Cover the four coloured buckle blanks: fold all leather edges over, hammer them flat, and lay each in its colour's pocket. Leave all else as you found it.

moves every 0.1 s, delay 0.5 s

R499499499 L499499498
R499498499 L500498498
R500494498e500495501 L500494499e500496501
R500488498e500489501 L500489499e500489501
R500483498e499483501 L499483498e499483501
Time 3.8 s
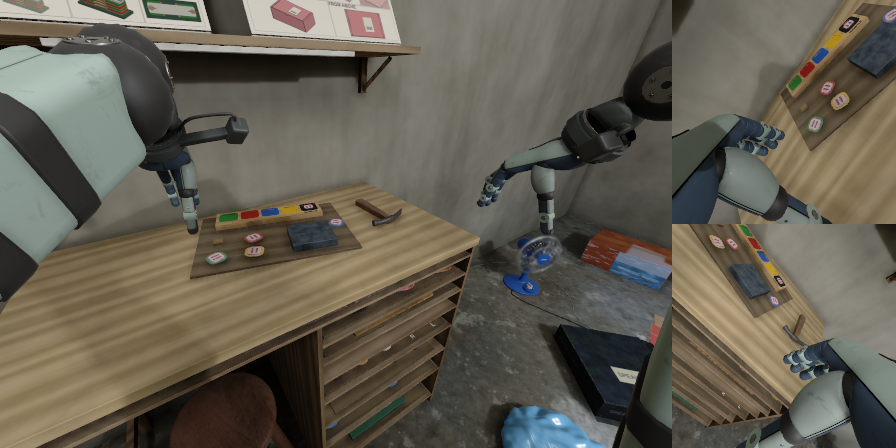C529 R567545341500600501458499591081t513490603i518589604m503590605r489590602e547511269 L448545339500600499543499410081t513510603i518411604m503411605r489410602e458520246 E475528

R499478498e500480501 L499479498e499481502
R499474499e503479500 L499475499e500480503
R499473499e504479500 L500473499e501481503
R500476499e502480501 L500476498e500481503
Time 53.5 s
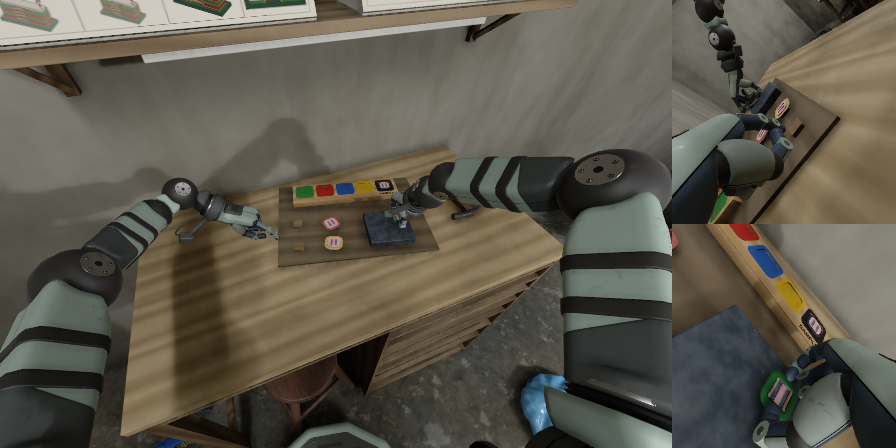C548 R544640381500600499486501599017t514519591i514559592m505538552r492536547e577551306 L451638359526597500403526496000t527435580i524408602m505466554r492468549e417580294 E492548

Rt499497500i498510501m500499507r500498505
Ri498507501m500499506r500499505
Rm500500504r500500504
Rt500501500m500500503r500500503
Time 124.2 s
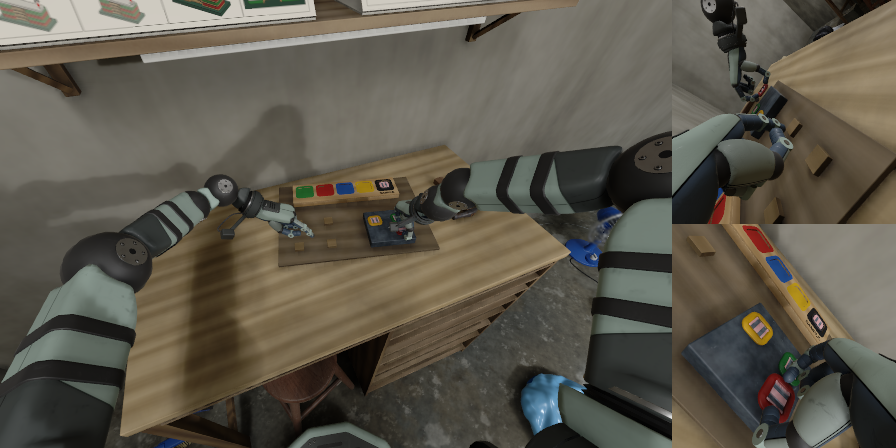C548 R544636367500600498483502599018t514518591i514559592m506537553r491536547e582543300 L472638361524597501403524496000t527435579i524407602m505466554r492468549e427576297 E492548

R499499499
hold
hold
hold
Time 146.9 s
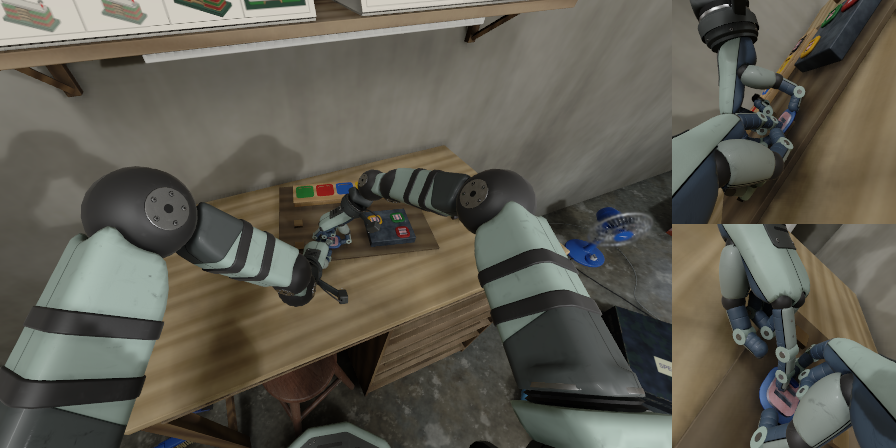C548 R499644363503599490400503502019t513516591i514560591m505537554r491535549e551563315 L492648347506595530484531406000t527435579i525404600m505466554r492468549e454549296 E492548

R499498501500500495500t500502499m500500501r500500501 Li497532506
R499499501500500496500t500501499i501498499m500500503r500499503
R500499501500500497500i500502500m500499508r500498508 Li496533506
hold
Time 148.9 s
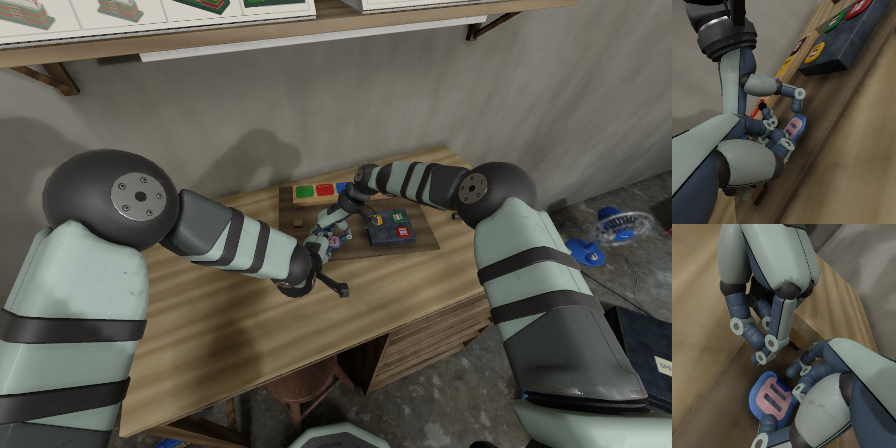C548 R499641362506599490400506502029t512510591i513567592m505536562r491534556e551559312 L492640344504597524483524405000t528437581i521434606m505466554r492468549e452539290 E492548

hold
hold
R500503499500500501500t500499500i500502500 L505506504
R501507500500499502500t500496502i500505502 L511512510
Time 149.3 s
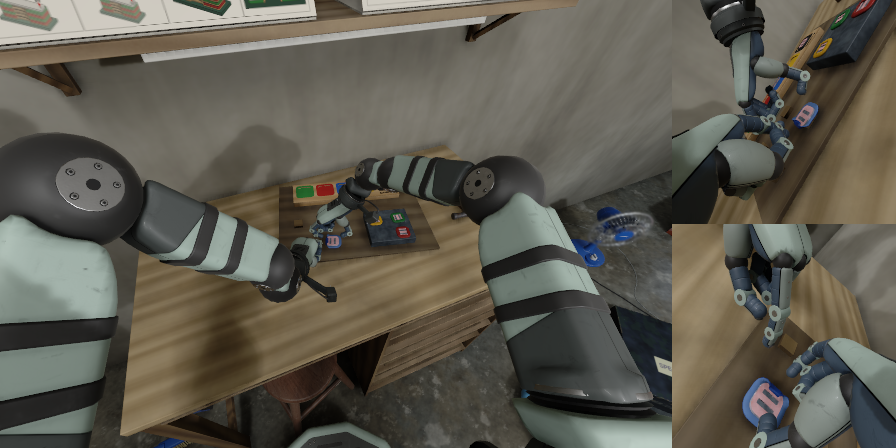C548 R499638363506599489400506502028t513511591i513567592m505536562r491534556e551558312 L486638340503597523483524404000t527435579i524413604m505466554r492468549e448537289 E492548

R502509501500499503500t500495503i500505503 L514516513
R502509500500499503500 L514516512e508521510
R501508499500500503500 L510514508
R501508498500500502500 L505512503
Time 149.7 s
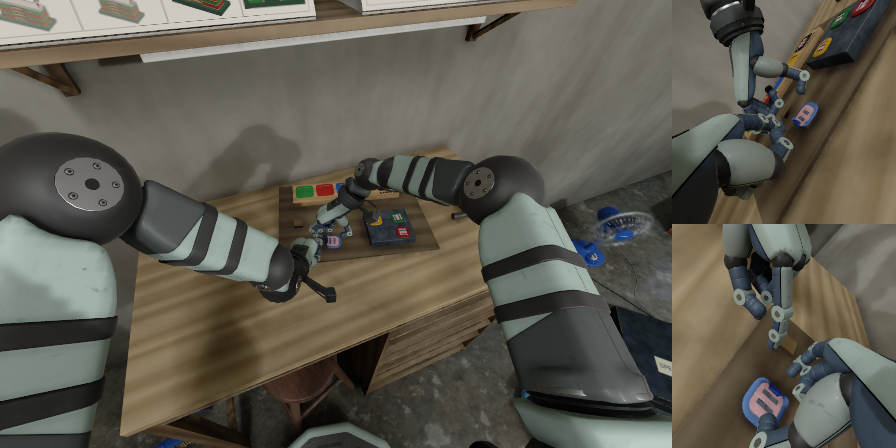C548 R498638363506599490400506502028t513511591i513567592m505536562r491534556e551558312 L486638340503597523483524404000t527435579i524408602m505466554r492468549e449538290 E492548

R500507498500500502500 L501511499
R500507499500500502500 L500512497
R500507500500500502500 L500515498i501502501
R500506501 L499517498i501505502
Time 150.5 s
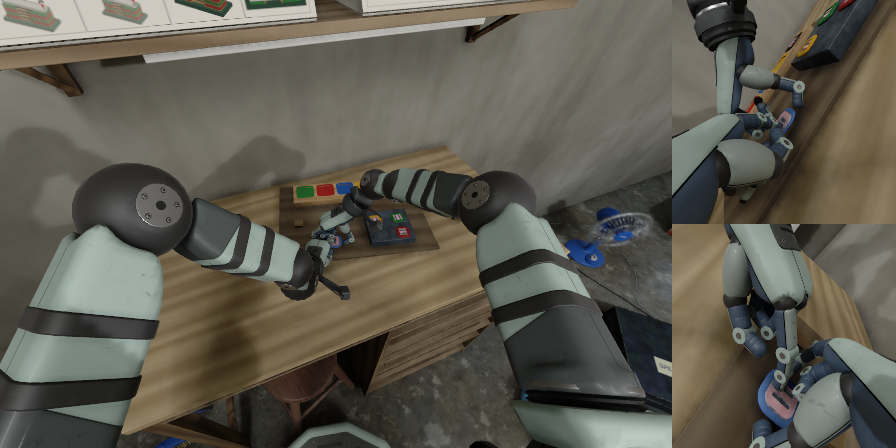C548 R499645364499599490400499501035t513506594i513572594m505536562r491534556e554565315 L493647347504596526483526405000t527435579i524403599m505466554r492468549e454548296 E492548

Li501517507
Rt499499501
R500504500t498499502 Li501518508
R500503500t498502499i500498498 Li501519508
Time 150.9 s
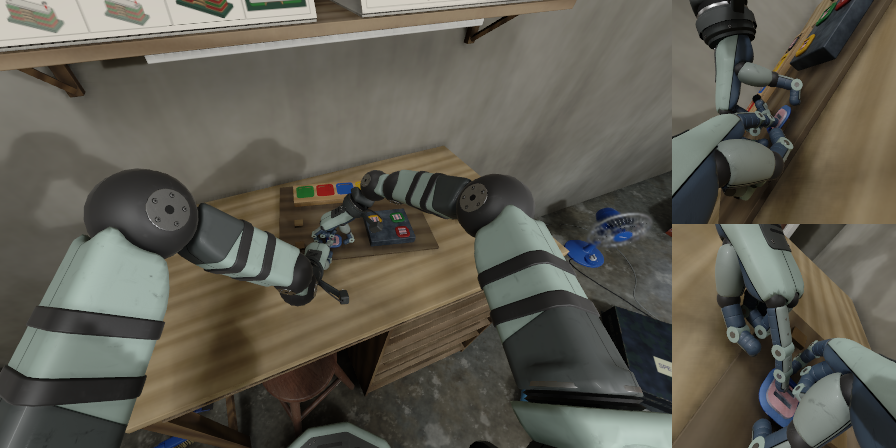C548 R499645365499600490400499501035t514506593i513572594m505536562r491534556e553566316 L492649347505596528484529406000t527435579i524397597m505466554r492468549e454550297 E492548

R500502500t499506498i500495497 Li501520508
Ri500492497
Rt500505498i500496499 Li501519507
R500501500500500500500i500496500 Li501519507
Rt500501500i500499500 Li500522508
Rt500504499i500497499r500500499 Li500521507
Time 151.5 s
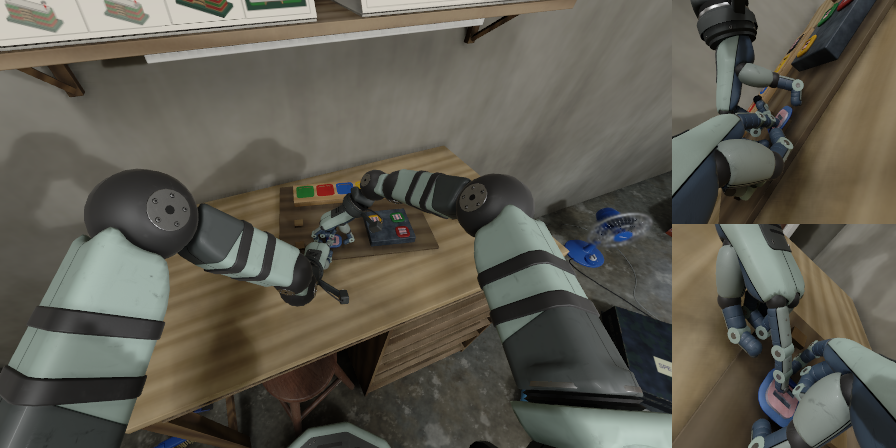C548 R499645365499599490400499501034t514507593i513571593m505536562r491534556e553566316 L492648348505595529484530406000t527435579i525399598m505466554r492468549e454550297 E492548

Rt500507499i501495498m500500498r500500497 Li500523507
R500500501t500510498i501492497m500500497 Li499524507
Rt501510498 Li499524507
Rt501510498i501493499m500500497r500500498 Li499525507
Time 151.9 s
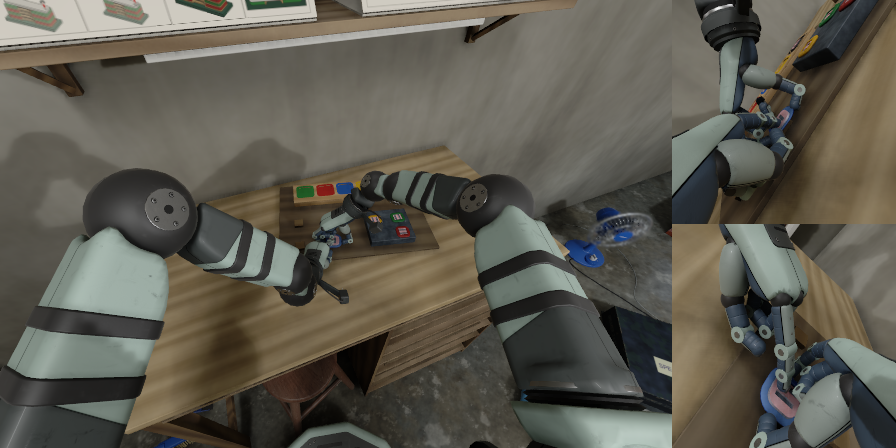C548 R499645364499599490400499501026t513512591i513565592m505536562r491534556e553566315 L492648347505595530484530406000t527435579i525400599m505466554r492468549e454550296 E492548

Rt501510498m500500497r500500498 Li499526506
Rr500500498 Li499527506
Ri501493498m500500497r500500498 Li499527506
Rr500500498
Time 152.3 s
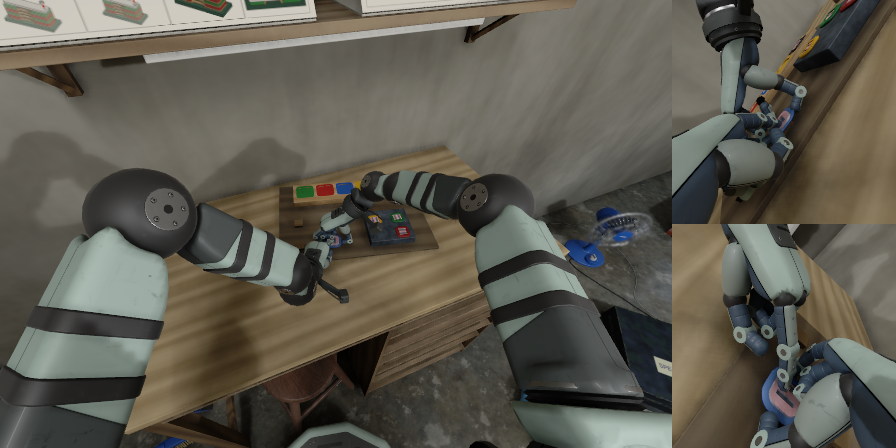C548 R499645364499599490400499501023t513514591i514561590m505536560r491534553e553566315 L492648348506595530484530406000t527435579i525402600m505466554r492468549e453549296 E492548

Rt501507498i501494498 Li498529506
Rt500502500i500498500m500500501r500500501 Li499527506
Rt500499500i500501500
Li499528506
Rt499499500i500501500m500500501
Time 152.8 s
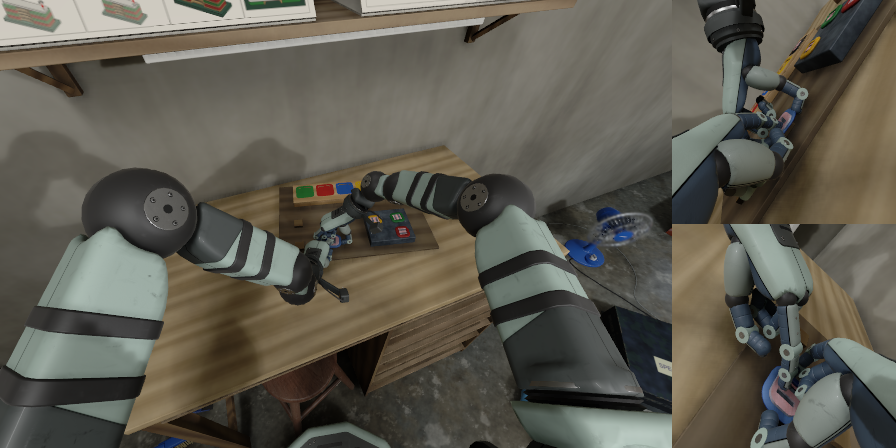C548 R499645364498599490400499501022t513514591i514562591m505537556r491534550e553566315 L492648348506595530484531406000t527435579i525404600m505466554r492468549e453549296 E492548

Rt498499500i500501500 Li498528506
Rt500497500i500503500
Rt499494501i499506500m500500502r500500501 Li498529506
Rt500494501i499506500m500500503r500500503
Rm500500504r500500503
Rt500496501m500500503r500500503
R501504502m500500503
R500506503 Li497529507
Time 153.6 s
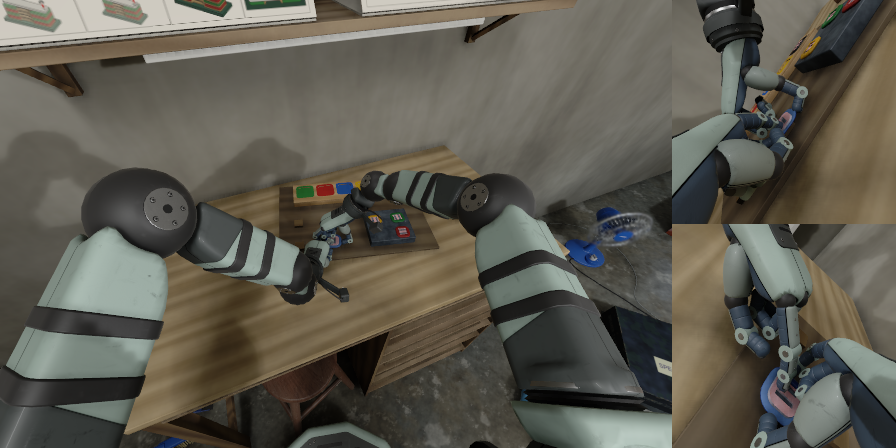C548 R499645364498599490400499501029t513510592i514566591m505536557r491534551e553566315 L492648348506595530484531406000t527435579i525405600m505466554r492468549e453549296 E492548

Rr500500501
Rt499502499i500498500 Li497530506
Rt499507499i501495500 Li497530506
R501505501t499507499
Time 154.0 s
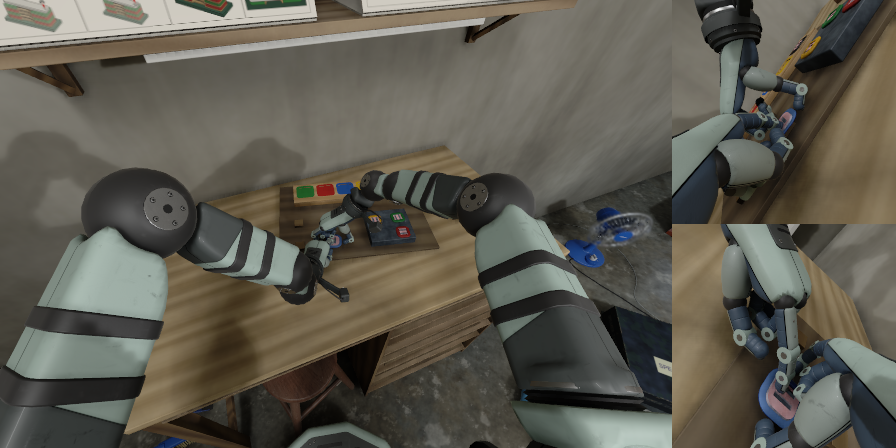C548 R499645364499599490400499501034t513507592i513570591m505536561r491534554e553566315 L493648348506595530484531406000t527435579i525405600m505466554r492468549e454549296 E492548

Ri501495500
Ri500496500 Li498530506
Rt499506500 Li498531506
hold
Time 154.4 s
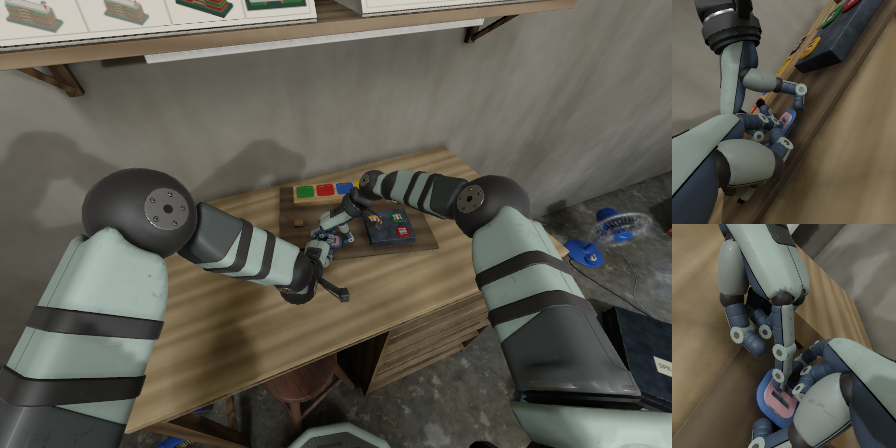C548 R499645365499599490400499501032t515508591i513568591m505536562r491534555e552567316 L493648348506595530484531406000t527435579i524405601m505466554r492468549e454549297 E492548

Rt498503500i500498500 Li498532505
Rt499506499i501495498m500500498r500500498
Rt499509498i501492497m500500497 Li498532505
Rt500509499i501492497r500500497
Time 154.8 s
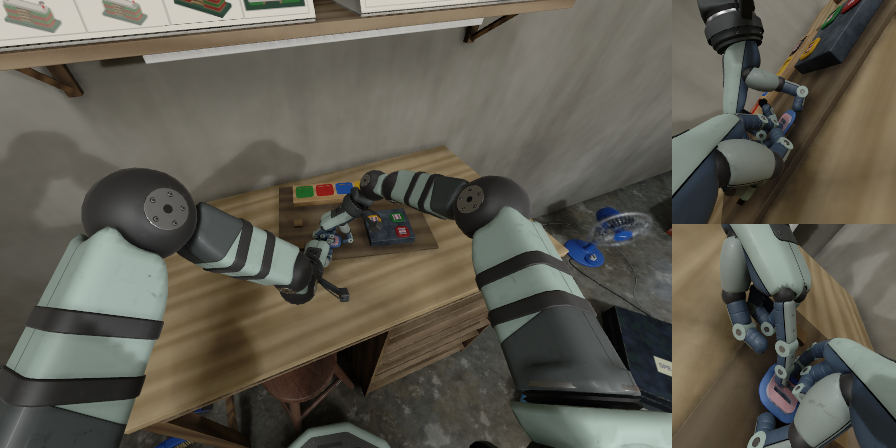C548 R499645365499599490400499501025t514512591i514563591m505536562r491534555e552567316 L492647348506595530484531406000t527435579i524405601m505466554r492468549e453549297 E492548

Rt500509499i501491498m500500497
Rt500509499m500500497r500500498 Li498532504
Rr500500498
Rm500500497r500500498
Rt500508499r500500498 Li498532504
R498502500500500500500m500500497r500500498
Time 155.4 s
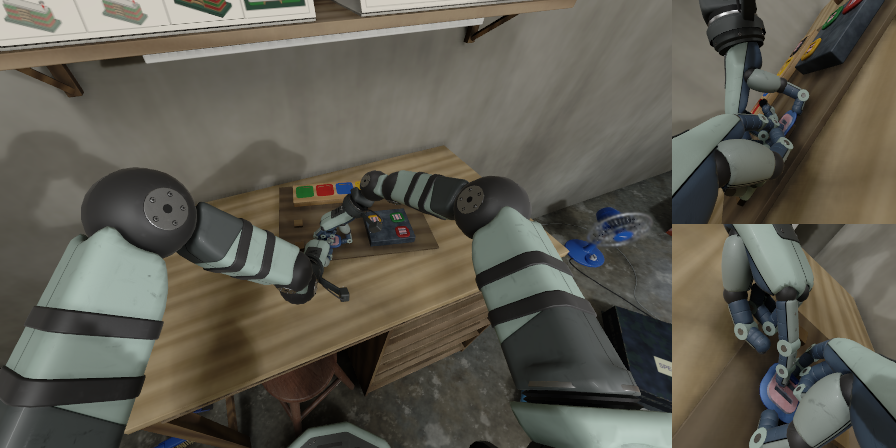C548 R499646365499599490400499501022t514514590i514561591m505536559r491534552e552567315 L492647348506595530484531406000t527435579i524406602m505466554r492468549e453549296 E492548

R497501501500500499500t500509499r500501498
R497501501500499498500r500501498
R497500500t500509498m500501499 Li498532504
R498500500500500499500
R498499500500500499500m500501499r500501499
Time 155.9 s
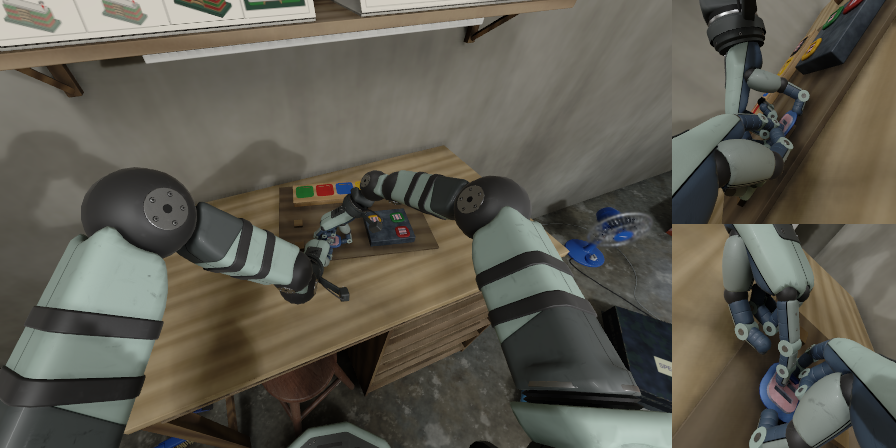C548 R499646365499599490400499501021t514515590i514561591m505537555r491534550e552567315 L492647348506595530484531406000t527435579i524407602m505466554r492468549e453549296 E492548

R498499500500500498500
R498498501
R498498500500500499500
R498497500500500499500
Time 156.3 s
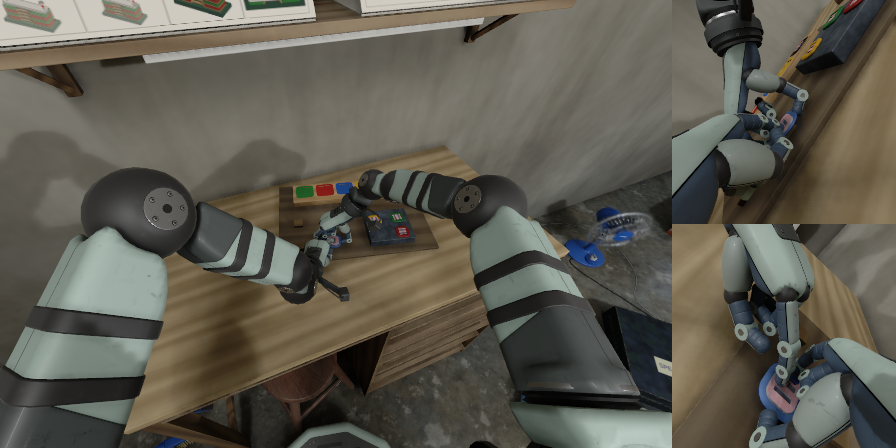C548 R499646365502599490400502501022t514515591i514561591m505537554r491535548e551566315 L492647348506595530485531406000t527435579i524407602m505466554r492468549e453549296 E492548

hold
hold
Rt500507498i501493497
R497498501t500502499i500498499
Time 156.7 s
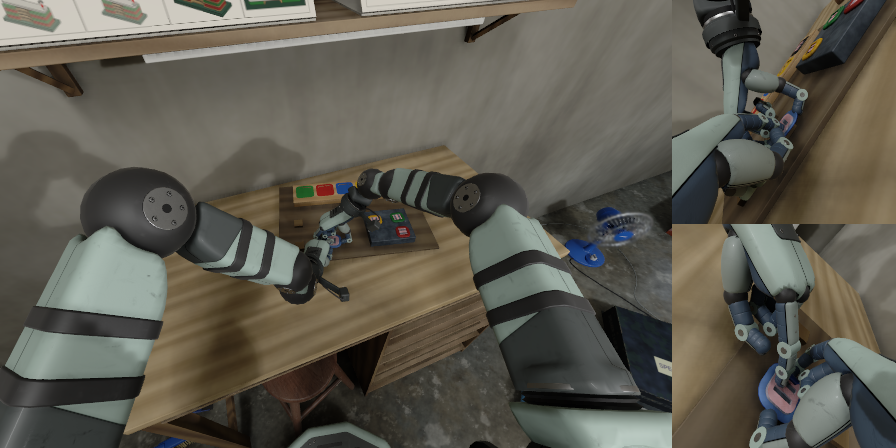C548 R499645365504599490400504501022t514515591i514561592m505538553r491536547e551565315 L492647348506595531485531406000t527435579i524407602m505466554r492468549e453549296 E492548

Rt500499500i500501500
Li498531504
Rt500499500i500501500
Rt500499499
Rt498498499i499503500
Rt499496499i499505500m500499503r500499502
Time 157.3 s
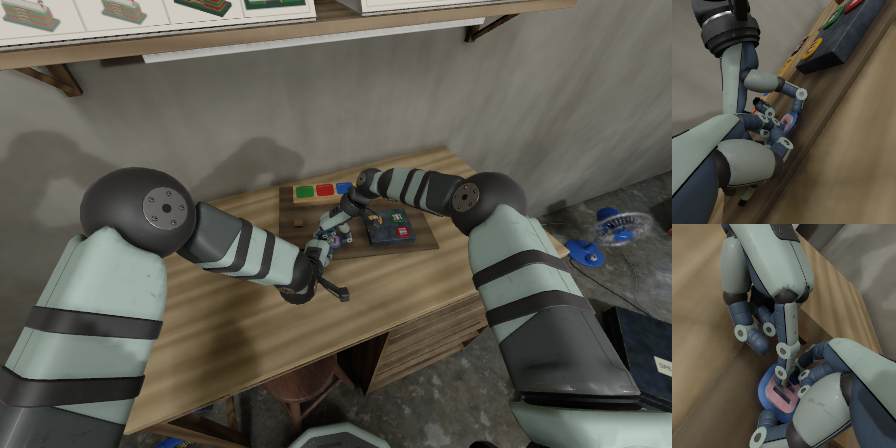C548 R499645365505599489400505501023t514514592i514562592m505538553r491536547e550565315 L492647348506595531485531406000t527435579i524407602m505466554r492468549e453549296 E492548

Rt498496499m500499506r500498505
R500500500t498498499m500499506r500498506
Rt499500499m500500505r500499505 L499514494
R501497500t500502500m500500504r500500504 L499500494
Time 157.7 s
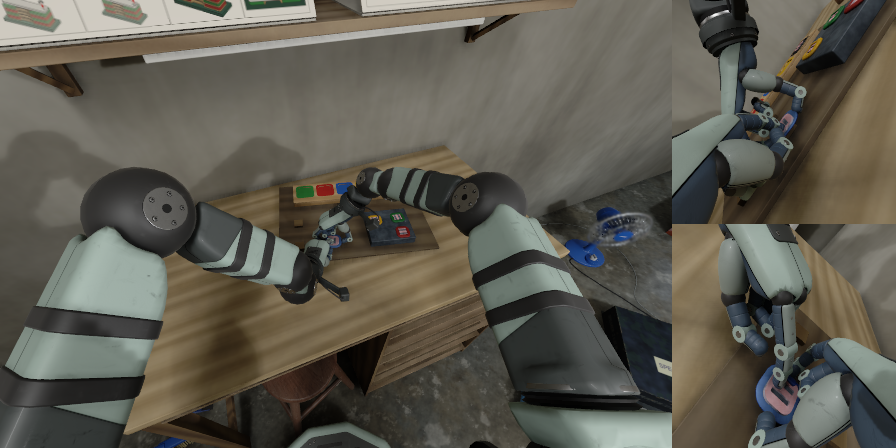C548 R499645365504599490400504501027t514511591i513563592m505538553r491536547e550565315 L492647348506595530485531406000t527435579i525407602m505466554r492468549e453549296 E492548

R500494500 L500484494
R500490499m500500502 L499479492i497527503
R499489497 L496480489i498510501
R499488497500500499500 L487486486i502484498
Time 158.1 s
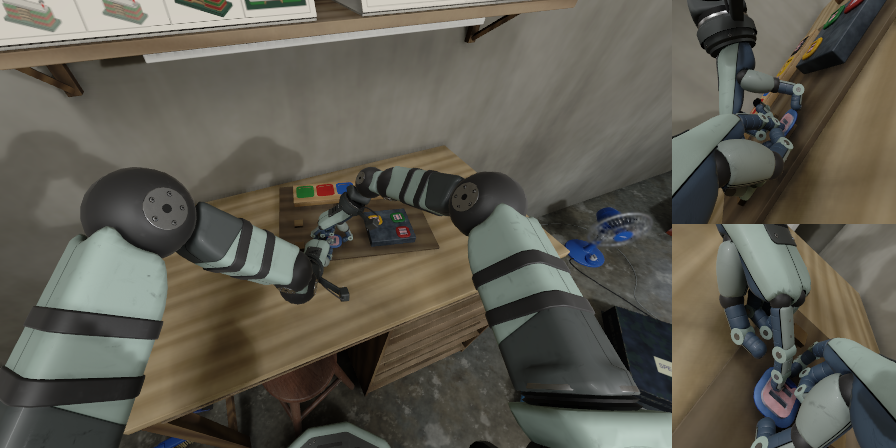C548 R499645365504599490400504501031t512509591i513568592m505536560r491534553e550565315 L493647348506595530484530406000t527435579i525408602m505466554r492468549e453549296 E492548

R500489499500500498500 L480492485i502478497
R500494499 L483497490i501482497
R499498499 Li499490497
Li499495498
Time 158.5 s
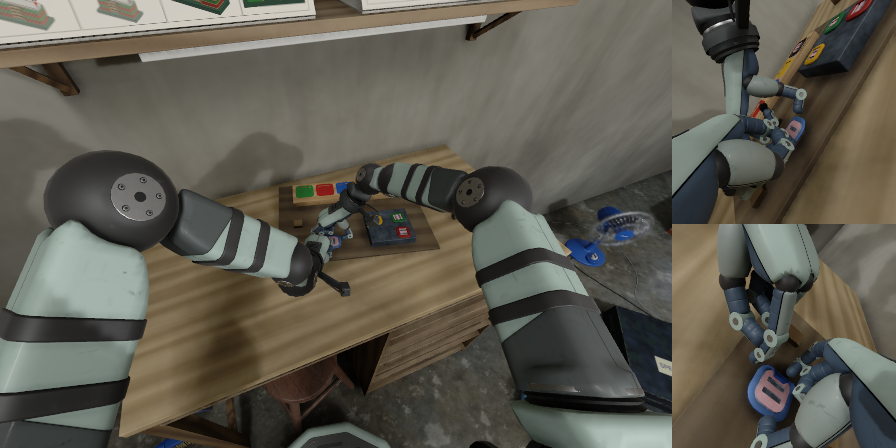C548 R499641364504599489400504501029t512510591i513568592m505536562r491534555e551561313 L492640344503597524483524405000t527436581i523431606m505466554r492468549e452541291 E492548

L501500499
hold
hold
R500499499501511500500t500498501i500503501 L499502499500511500500
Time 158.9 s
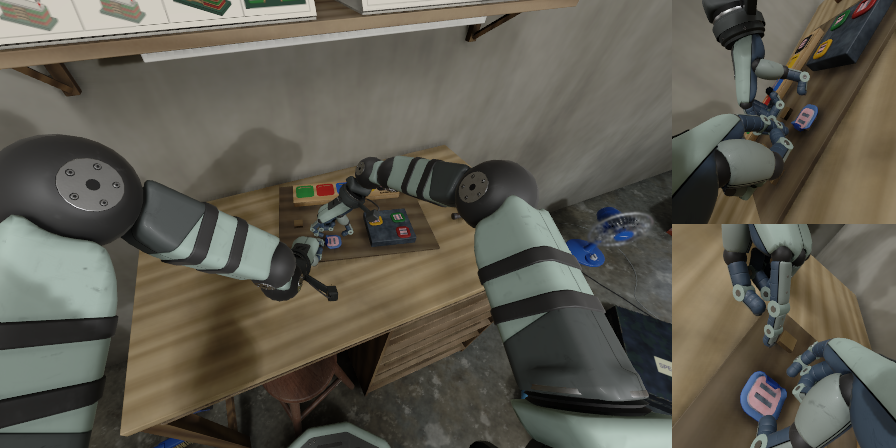C548 R499638364506599489400506501029t512510591i513568592m505536562r491534555e551559313 L486638341503597523483524404000t527435579i524411603m505466554r492468549e448537289 E492548

R500499499501523500500t501496503i500505503 L498504501499521499500
R500499498501528500500t500496503 L495503504500525499500
R499500497501528500500e514489496 L491502508500525499500
R500500498501529500500 L489501511500525499500
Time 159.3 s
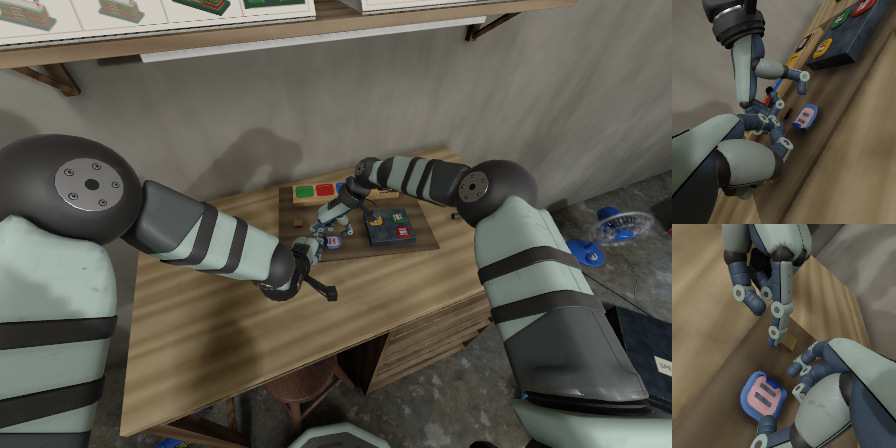C548 R499639364506599489400506503029t512510591i513568592m505536562r491534555e550559313 L486638341504597523481523405000t527435579i524408602m505466554r492468549e448537289 E492548

R501499499501529500500 L488501513500526499500
R501499499501528500500 L489501514500526499500
R500499498501528501500 L490502515500526499500
R500499498501529501500 L493502516500526499500
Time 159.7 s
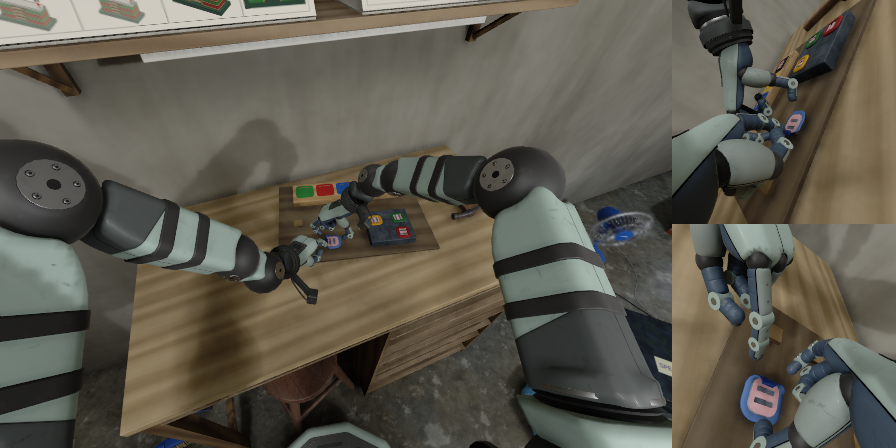C548 R499638364501599489409505542036t512506594i513573595m505536562r491534555e556552311 L484640343512597519450523417000t527435579i524408602m505466554r492468549e435539290 E492548

R501499498501529500500 L495502516499525499500
R500499498501528500500 L497501516499525499500
R500499498501528500500 L499501516499525499500
R500499498501527500500 L500502516500524499500
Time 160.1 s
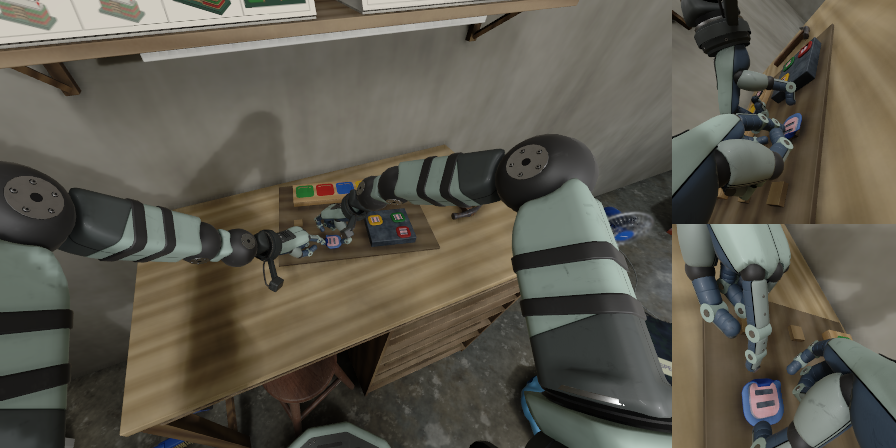C548 R499638364496599491430504572036t512506594i513573595m505536562r491534555e559548309 L481640349519597514426524438000t527435579i524408602m505466554r492468549e427546291 E492548

R500500498501526500500 L501502515500523499500
R500500499500517500500 L499501509500515500500
R501499499500507500500 L498500502500506500500
L500498499
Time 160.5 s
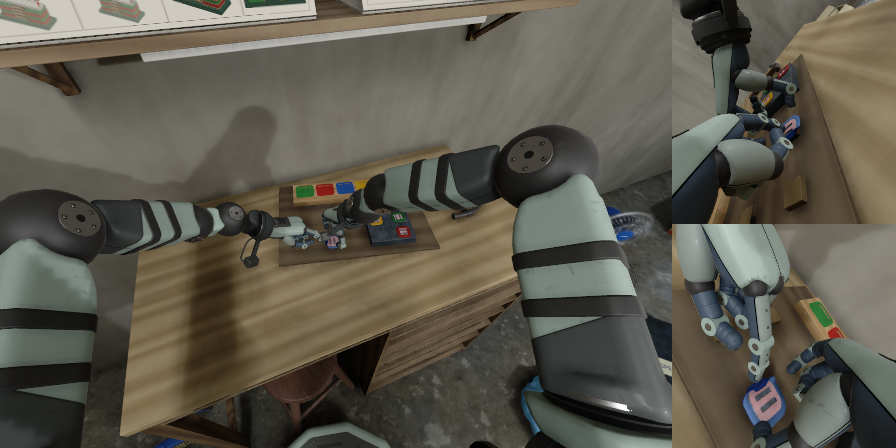C548 R499638363491599495471502596036t512506594i513573595m505536562r491534555e554545308 L480641357525597503407525473000t527435579i524408602m505466554r492468549e427559295 E492548

R501499498
hold
hold
hold
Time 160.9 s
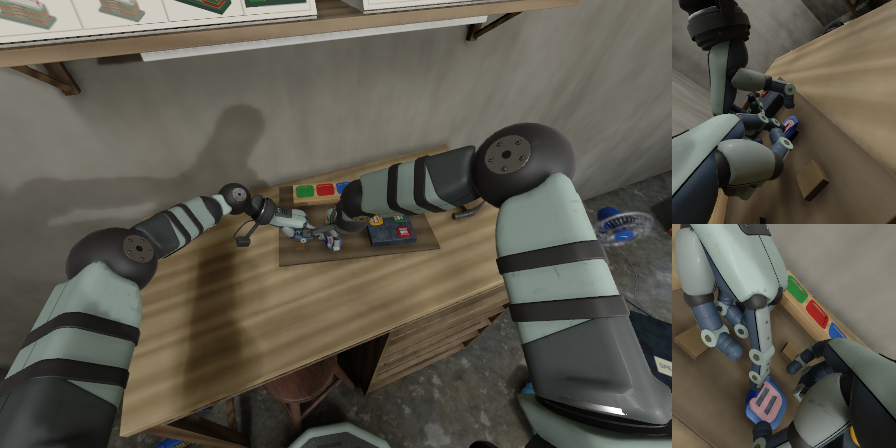C548 R499638363490599497491502600036t512506594i513573595m505536562r491534555e549545307 L480642360526597499404526491000t527435579i524408602m505466554r492468549e430575297 E492548

R501500499
R501500499
hold
hold
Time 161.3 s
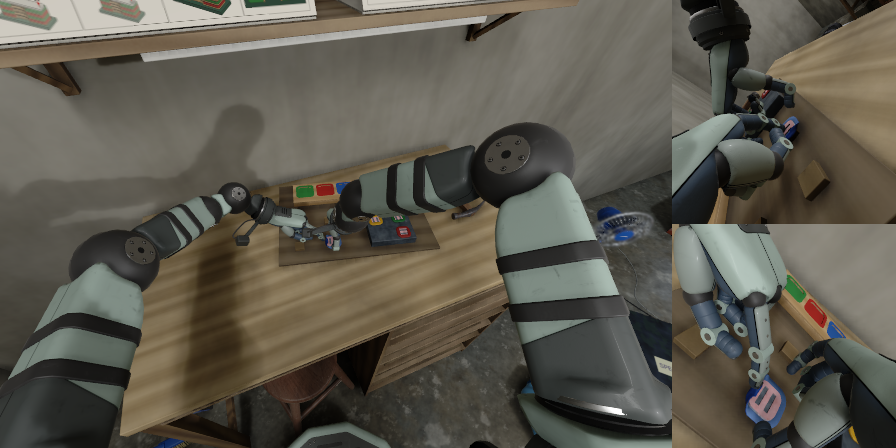C548 R499638363490599497491502600036t512506594i513573595m505536562r491534555e549545308 L479642360526597499404526490000t527435579i524408602m505466554r492468549e430576298 E492548

R500507499500501500500 L507505499
R501513498 L514512500500501500500
R501514498500501500500 L513515499
R501510499 L507513499
R500507498 L503511498
R500506498501500500500 L501513497i499503501
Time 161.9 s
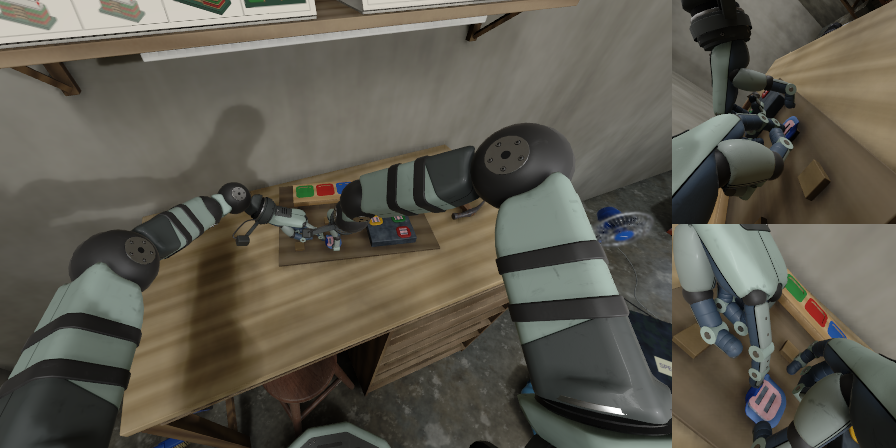C548 R499640363490599497491502600036t512506594i513573595m505536562r491534555e549546308 L481643361526597499404526491000t527435579i524408602m505466554r492468549e431576298 E492548

R501507500 L500516497i499503502
R501508500 L501518497i499507503
Rt500502499i500498498 L502517497
Rt501505497i501495497
